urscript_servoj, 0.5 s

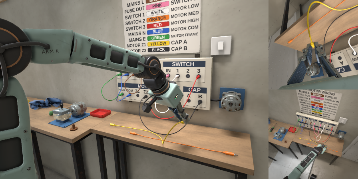R joints 29 -2 10 109 -4 34 7, 537 -191 136, 58 -25 -78, 40 92 0, 11. Torso joints 89. Base. Camera -86 -352 412, 83 50 -23, 50 -86 -6
servoj([0.5100, -0.0339, 0.1698, 1.9036, -0.0722, 0.5954, 0.1183])
rq_move(235)
set_torso([0.089])
set_base([0.000, 0.000, 0.0000])

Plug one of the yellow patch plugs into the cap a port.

servoj([0.4496, -0.0535, 0.1030, 1.9119, 0.3651, 0.5718, -0.5047])
rq_move(255)
set_base([0.000, 0.000, 0.0001])
